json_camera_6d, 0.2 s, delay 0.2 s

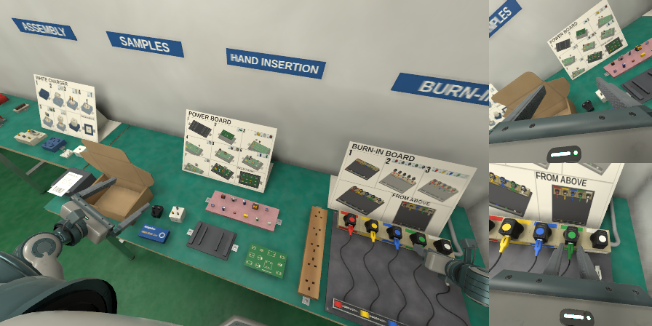R 628 306 767, 23 5 97, 94 26 -23, 33. L -375 102 710, 32 -37 88, 80 60 -4, 128. Base. Camera 839, 0 -66 -75
{"right": {"position": [0.628, 0.306, 0.767], "rotation": [0.265, -0.964, -0.014, 0.937, 0.261, -0.233], "gripper": 0.033}, "left": {"position": [-0.375, 0.102, 0.710], "rotation": [0.514, -0.710, -0.482, 0.798, 0.602, -0.037], "gripper": 0.128}, "base": [0.000, 0.000, 0.000]}

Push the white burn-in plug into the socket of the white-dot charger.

{"right": {"position": [0.631, 0.309, 0.738], "rotation": [0.257, -0.966, -0.015, 0.942, 0.254, -0.222], "gripper": 0.033}, "left": {"position": [-0.375, 0.101, 0.710], "rotation": [0.513, -0.710, -0.483, 0.798, 0.602, -0.037], "gripper": 0.128}, "base": [0.000, 0.000, 0.000]}
